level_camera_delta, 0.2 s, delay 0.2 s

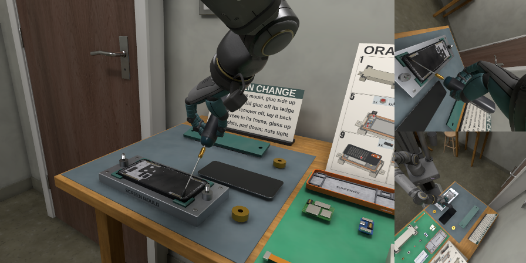R 28 168 471, 23 91 34, -83 0 56, 21, tips 13 22 104, 20 55 105, 6 55 106. Base. Camera 286, 1 34 94, 100 -2 0

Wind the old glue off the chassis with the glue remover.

R502499500500500500485t501517495i498492498m499492497 B500500500
